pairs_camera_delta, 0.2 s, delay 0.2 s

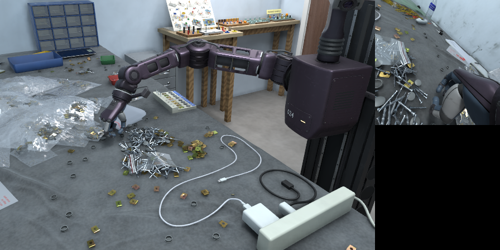R -228 36 993, 6 91 40, -65 34 -68, 4, tips 14 28 90, 15 51 92, 6 37 62, -8 34 55, -18 33 50. Base. Camera 512, 1 -89 -45

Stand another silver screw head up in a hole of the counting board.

position x=-3 y=+18 z=+18 rotation rx=+0.7 ry=+1.5 rz=+1.5 grip=-1 thumb thumb_x=+0 thumb_y=+1 thumb_z=+0 index index_x=+0 index_y=+0 index_z=+0 middle middle_x=+0 middle_y=+0 middle_z=+0 ring ring_x=+0 ring_y=+0 ring_z=-1 little little_x=+0 little_y=+0 little_z=+0 | base forward=+0 left=+0 turn_left=+0.0
